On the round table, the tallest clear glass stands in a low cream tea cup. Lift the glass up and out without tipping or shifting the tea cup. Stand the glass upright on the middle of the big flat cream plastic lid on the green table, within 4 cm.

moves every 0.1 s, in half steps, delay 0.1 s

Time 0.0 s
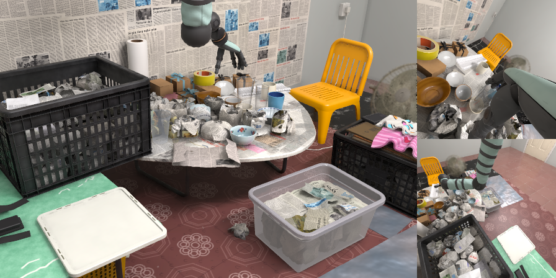C527 R523626663500600500575500566096t515488623i526605624m505606625r484606622l460602603e493568568

hold
R511502502500496500500
R527506506500488500500
R546510509500480500500
R560512511500474500500
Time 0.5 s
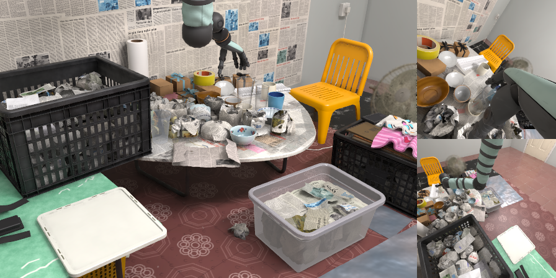C527 R527627664500600500571500570096t515488623i526605624m505606625r484606622l460602603e494568567

R562512512500472500500
R556510512503474500500
R546508509503478500500
R537508506500484500500
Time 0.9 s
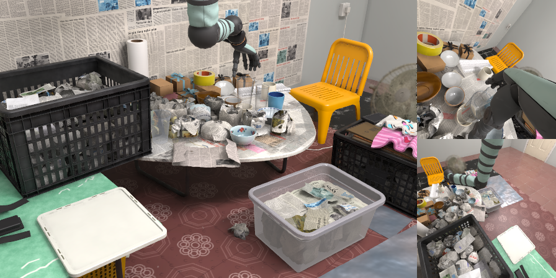C527 R540629667500600500556500583096t515488623i526605624m505606625r484606622l460602603e499568566

R524504506500490500500
hold
hold
hold
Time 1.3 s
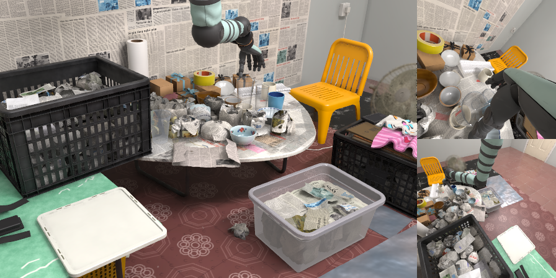C527 R544630668500600500550500587096t515488623i526605624m505606625r484606622l460602603e502568567

R500500500
R500504500
R500520500
R499534499
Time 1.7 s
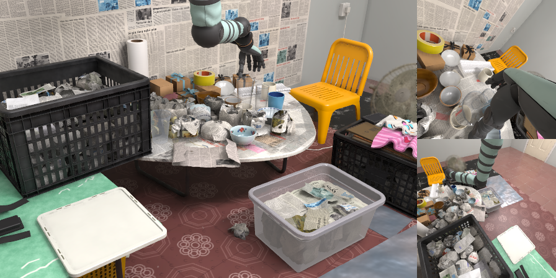C527 R544631668500600500550500586096t515488623i526605624m505606625r484606622l460602603e502568567

R499542501
R499542501501500501500
R499534501
R499522499
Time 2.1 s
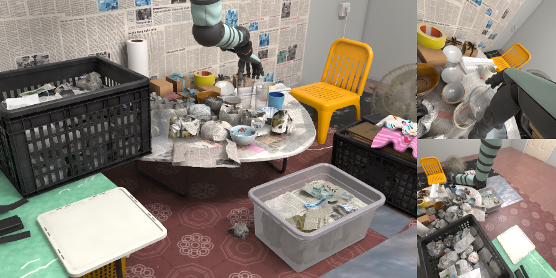C527 R544640668500600500550500586096t515488623i526605624m505606625r484606622l460602603e503567568

R499510499
R500504500
hold
hold
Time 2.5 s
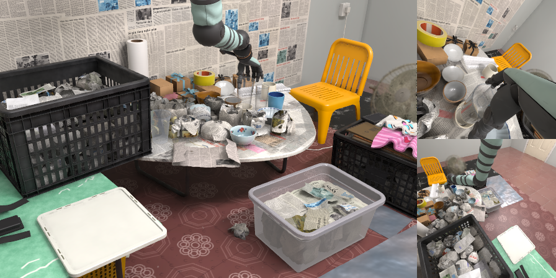C527 R544642668500600500550500587096t515488623i526605624m505606625r484606622l460602603e503567569

Rt500502501i500498501m500498500r500498500l500499501
Rt500505501i500495501m500495500r500495500l501497502
Rt500504501m500495500
Rt500504501i499495500m500495500r500495500l501497501
Rt500506500i500495500m500495500r500495500l501496502
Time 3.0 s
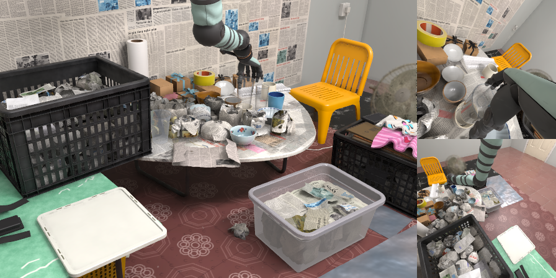C527 R544642668500600500550500586093t515492624i525600626m505601625r484601622l461599605e503567569

Ri500495500m500495500r500495500l501495502
Rt500504500i500495500m500495500r500495500l501495502
Rt500505500i500496500m500495500r500495500l501497501
Rt500505500i500495500m500495500r500495500l500498501
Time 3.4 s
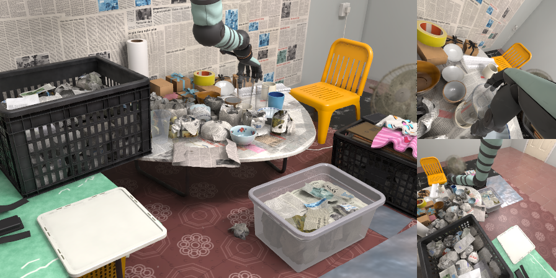C527 R544642668500600500550500586081t515499624i525593626m505595625r485595622l463592608e503567569

Rt500505500i500495500m500495500r500495500l501496501
Rt500505500i500495500m500495500r500495500l502493501
Rt500505500i500501500m500495500r500495500l501493501
Rt500501500i500499500m500499500r500495500l500498500
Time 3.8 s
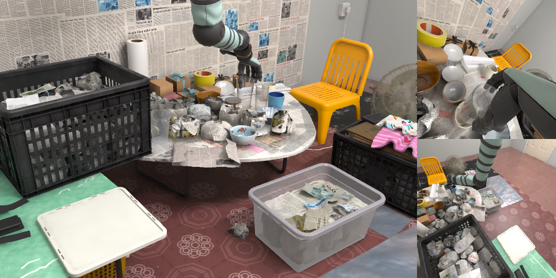C527 R544642668500600500550500586071t515504624i524589625m505590625r486588622l464585609e503567569

Rt500512500i499493500m500497500
Rt501523499i499486500m500494500
Rt501530497i499484500m500492499
R500496500m500491499
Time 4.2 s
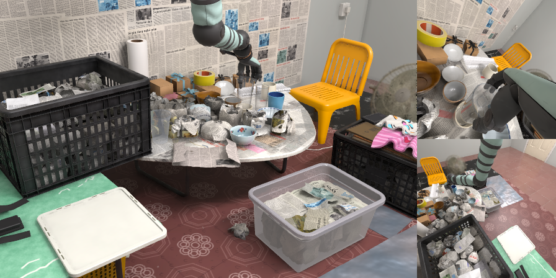C527 R544642668500600500550500587068t515506624i524589625m505590625r486584622l464584609e503567569

R500486500t502529496i499482499m500489499r500498500l500498500
R501472501
R501454501
R501436501t503529497
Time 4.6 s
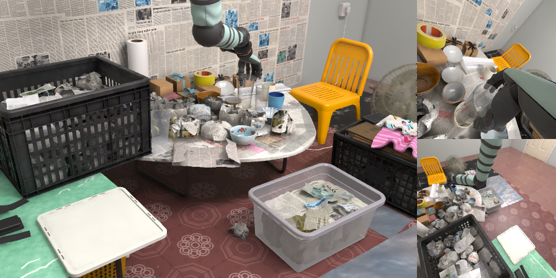C527 R544638668500600500550500586067t514507624i524589625m505590625r486583622l464583609e503568568

R500416503
R499406501
R499404501
R500408500t504529496
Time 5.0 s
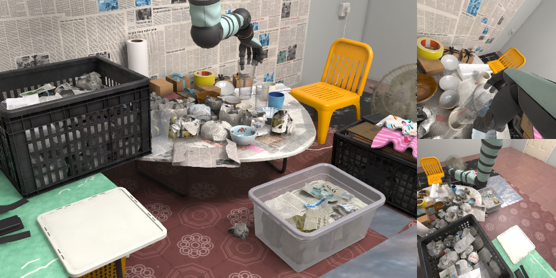C527 R544620668500600501550500586068t514507625i524589625m505590625r486583622l465582609e501568566

R501416501
R501434501
R499464501
R499488501
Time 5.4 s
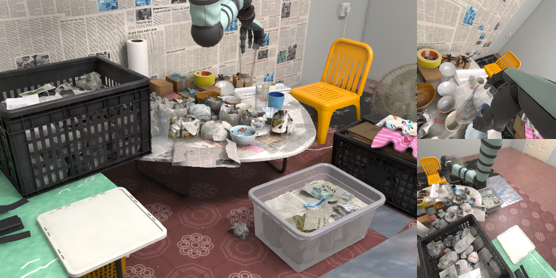C527 R544604668500600501550500586067t515507625i524589625m505590625r486583622l465582609e502568568

hold
hold
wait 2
R501500501
hold
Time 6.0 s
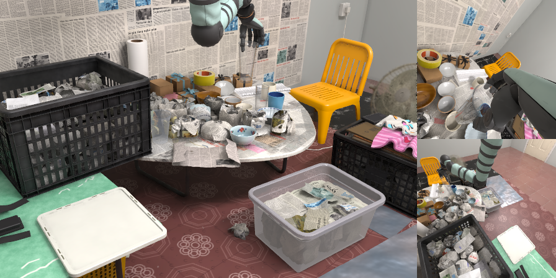C527 R544603668500600500550500586067t515507625i524589625m505590625r486583622l465582609e502568569

R501498501
hold
hold
E498500
E484500
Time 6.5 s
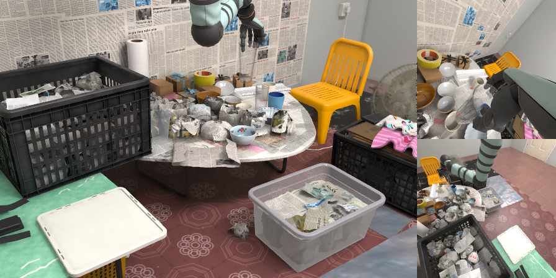C527 R544603668500600500550500586067t515507625i524589625m505590625r486583622l465582609e502567569

E460500
E429500
E399500
E374500
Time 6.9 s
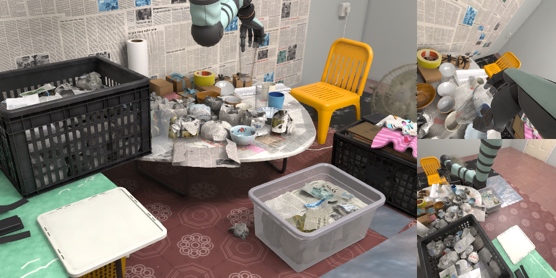C527 R544603668500600500550500586067t515507625i524589625m505590625r486583622l465582609e502567569

E355500
E345500
E343500
E351500
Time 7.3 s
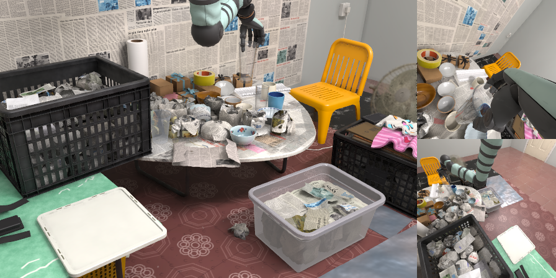C527 R544603668500600500550500586067t515507625i524589625m505590625r486583622l465582609e502567569

E367500
E391500
E421500
E454500
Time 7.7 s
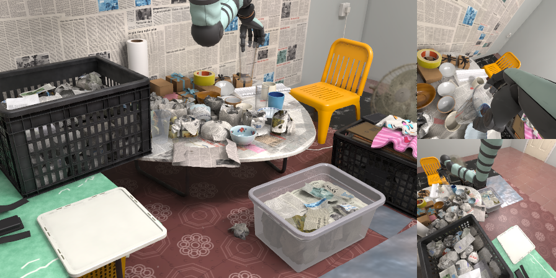C527 R544603668500600500550500586067t515507625i524589625m505590625r486583622l465582609e502567569

hold
hold
hold
hold
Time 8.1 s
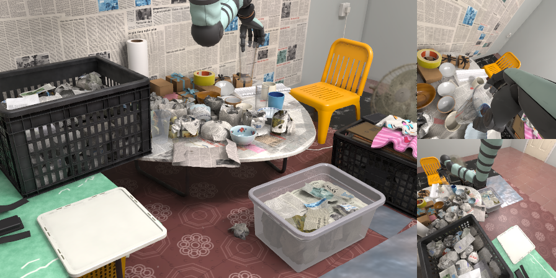C527 R544603668500600500550500586067t515507625i524589625m505590625r486583622l465582609e502567569

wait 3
B498499500
B493497500
B488494500
R499500496 B484492500
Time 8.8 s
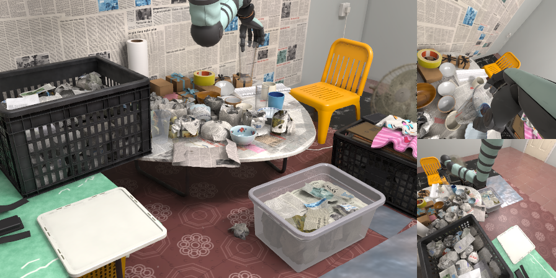C527 R543603666500600500550500586067t515507625i524589625m505590625r486583622l465582609e501567568

B480490500
B475487500
B470485500
B466483500
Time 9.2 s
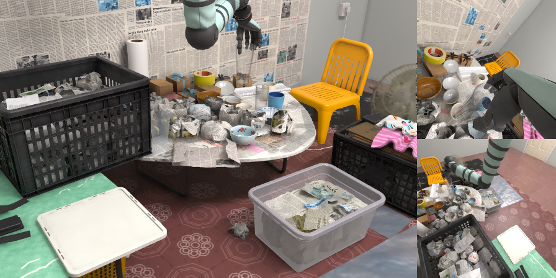C527 R539603656500600500550500586067t515507625i524589625m505590625r486583622l465582609e497567558

B463482500
B459480500
B455478500
B452476501
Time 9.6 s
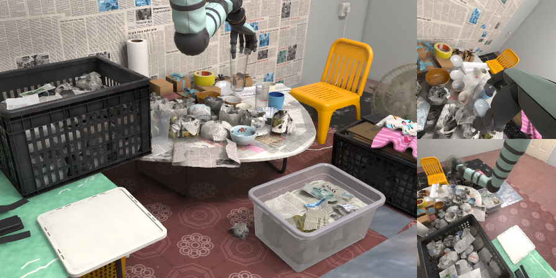C527 R532603638500600500550500586067t515507625i524589625m505590625r486583622l465582609e490567542

B449474501
B446473500
B444472500
B442471500
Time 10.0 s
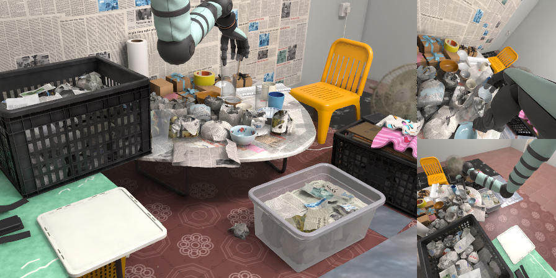C527 R522603614500600500550500587067t515507625i524589625m505590625r486583622l465582609e481567518

B440470500
B438469500
B436468500
B435468500
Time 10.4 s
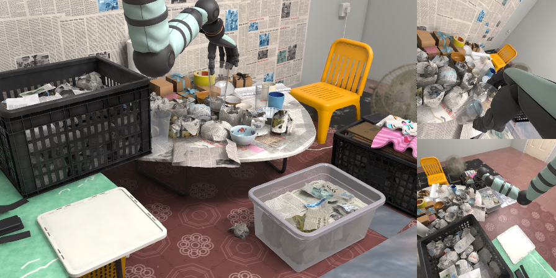C527 R510603586500600500550500587067t515507625i524589625m505590625r486583622l465582609e470567491

B435468501
B435467501
B435467500
B435468500
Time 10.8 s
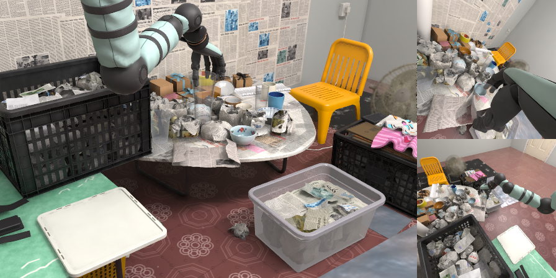C527 R497603556500600500550500587067t515507625i524589625m505590625r486583622l465582609e457567461

B435468500
B437469500
B438469500
B440470500
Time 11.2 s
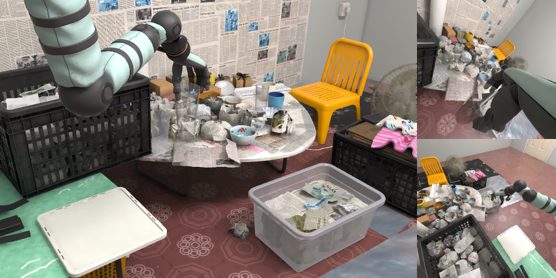C527 R485603526500600500550500587067t515507625i524589625m505590625r486583622l465582609e445567431

B442471500
B444472501
B447473501
B450475500
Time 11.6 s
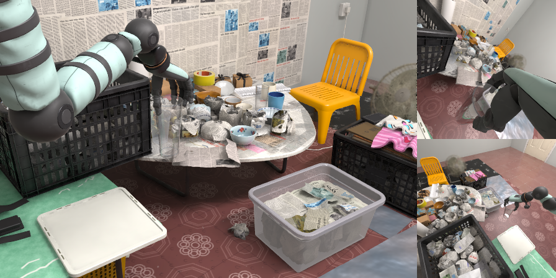C527 R474603500500600500550500587067t515507625i524589625m505590625r486583622l465582609e434567404

B452477500
B455478500
B460480500
B464482500
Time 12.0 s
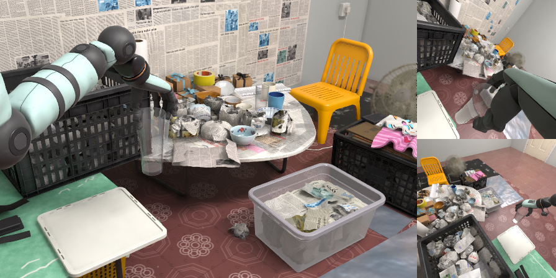C527 R465603479500600500550500587067t515507625i524589625m505590625r486583622l465582609e425567382

B468484500
B471485500
B475487500
B480490500
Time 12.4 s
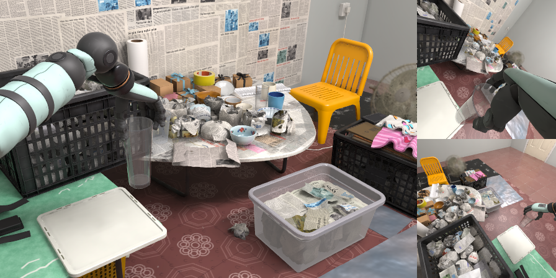C527 R460603464500600500550500587067t515507625i524589625m505590625r486583622l465582609e419567367

B485493500
B490495500
B494497500
hold
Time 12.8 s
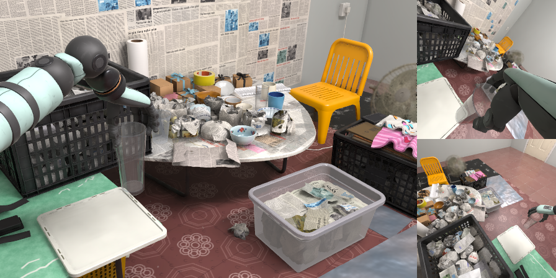C527 R457603458500600500550500587067t515507625i524589625m505590625r486583622l465582609e416567359

hold
hold
hold
hold
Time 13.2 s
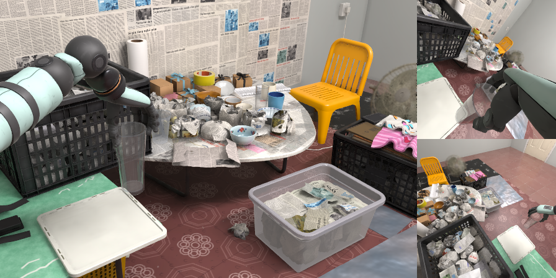C527 R457603458500600500550500587067t515507625i524589625m505590625r486583622l465582609e416567359

R482514510500494500500
R463532522500488500500
R447546529500484500500
R440552533500482500500
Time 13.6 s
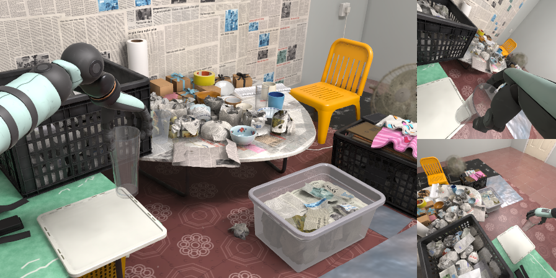C527 R452608461500600500544500590067t515507625i524589625m505590625r486583622l465582609e415568358

R437554536500482500500
R437556536500482500500
R440560533500486500500
R449564528501492501500
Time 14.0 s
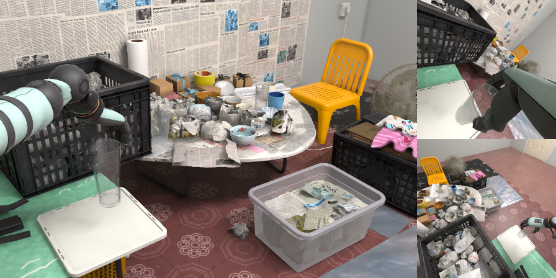C527 R438621469500600499532501595067t515507625i524589625m505590625r486583622l465582609e414567361

R464564521503496500500
R479562513
R490552507500500500500
R497540503
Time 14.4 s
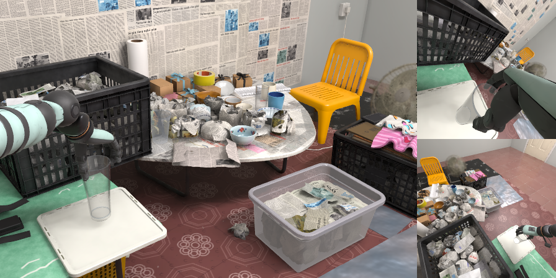C527 R431636473500600500529500596067t515507625i524589625m505590625r486583622l465582609e413566366

R500526500
R500514500
R501506501
hold
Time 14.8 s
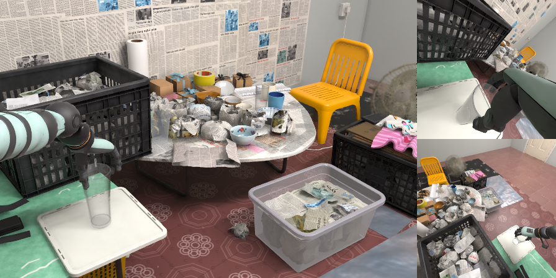C527 R431640473500600500529500596067t515507625i524589625m505590625r486583622l465582609e413565368

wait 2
Rt501515499i499491500m500495499
Rt500499500i500499500m500499500
Ri500501500m500501500r500501500l500501500
R500502497
Rt500501500i500501500m500501500r500502500l500502500
Rt500499500i500501500m500501500r500502500
Rt500495500i500505500m500505500r499506500l499505500
Rt500491500i501509500m500509500r499512500l498509498
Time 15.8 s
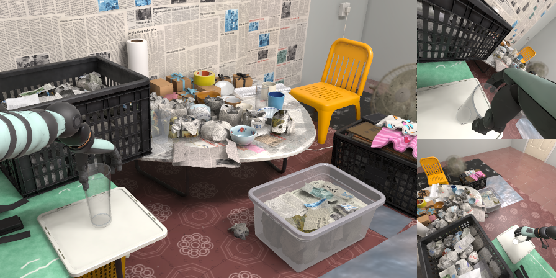C527 R431641473500600500529500596072t515504624i525591625m505592625r486585622l464584609e413565368

Rt500489500m500510500r499513500l497512496
Rt500490499i501506500m500510500r499511500l498509496
Rt500493499i501506499r499509500l498508496
Rt500496499r499507500l499506497
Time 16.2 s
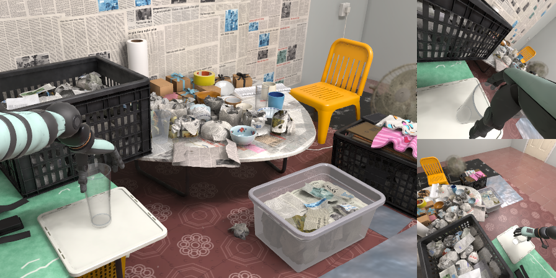C527 R431641473500600500529500596095t515492624i525601625m505603625r485599622l462596606e413565368

hold
hold
hold
hold
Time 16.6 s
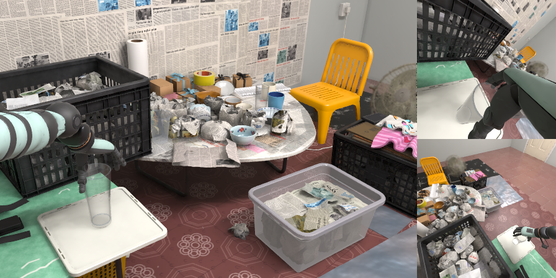C527 R431641473500600500529500596096t515488623i526605624m505606625r484606622l460602603e413565368

hold
R500498500
hold
R500498500
hold
R500498500
R500496500
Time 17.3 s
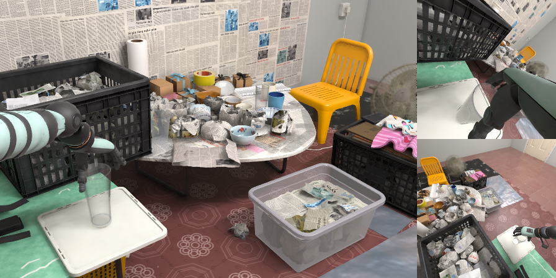C527 R431640473500600500529500596096t515488623i526605624m505606625r484606622l460602603e413565368

R500494500
R500486500
R500476500
R500462500
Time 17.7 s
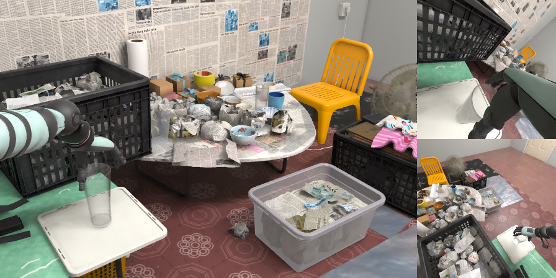C527 R431639473500600500529500596096t515488623i526605624m505606625r484606622l460602603e413565367

R500448500
R500438500
R500434500
R500438500
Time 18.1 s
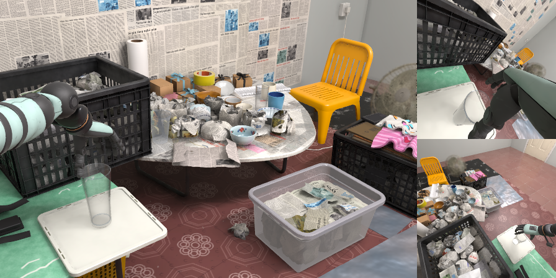C527 R431628473500600500529500596096t515488623i526605624m505606625r484606622l460602603e412566365

R499448501
R500466500
R500484500
hold
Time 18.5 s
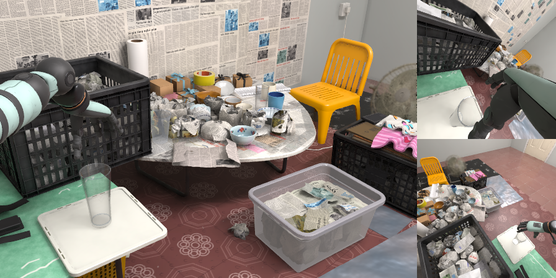C527 R431616473500600500529500596096t515488623i526605624m505606625r484606622l460602603e412566365

hold
hold
hold
hold
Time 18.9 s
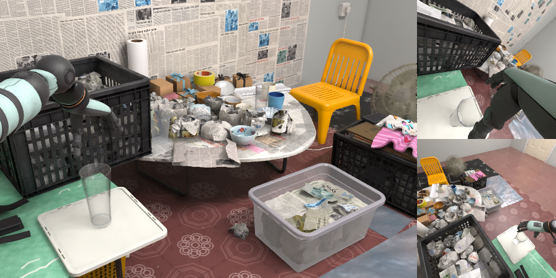C527 R431616473500600500529500596096t515488623i526605624m505606625r484606622l460602603e412566365

hold
hold
hold
hold
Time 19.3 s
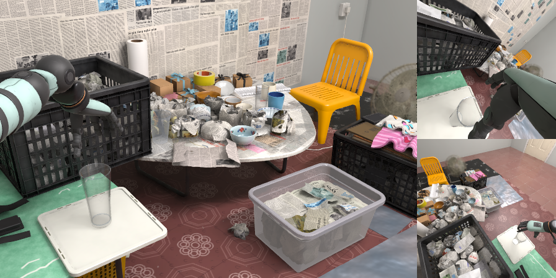C527 R431616473500600500529500596096t515488623i526605624m505606625r484606622l460602603e412566365

done
